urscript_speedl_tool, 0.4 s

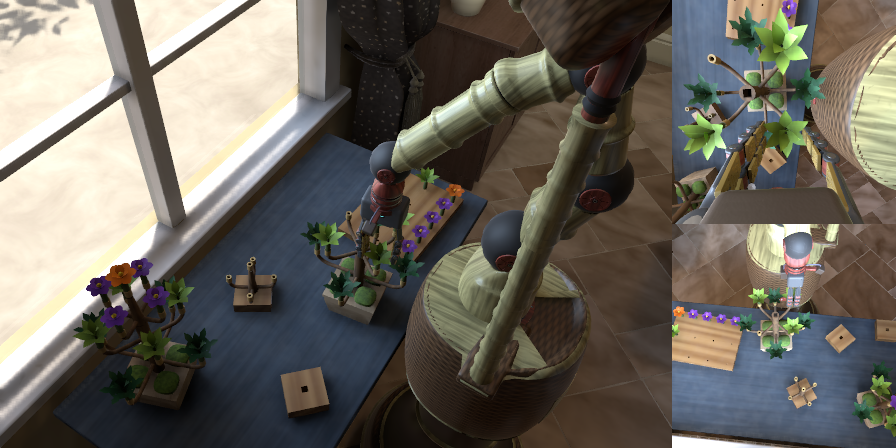R 124 1055 850, 0 100 2, 91 1 -41, 58. Base. Camera 1390, 2 75 66, 100 -3 0

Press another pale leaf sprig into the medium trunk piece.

speedl(in_tool([-0.023, 0.032, 0.036, 0.13, 0.13, 0.00]), a=5)
rq_move(174)
set_base([0.000, 0.000, 0.000])
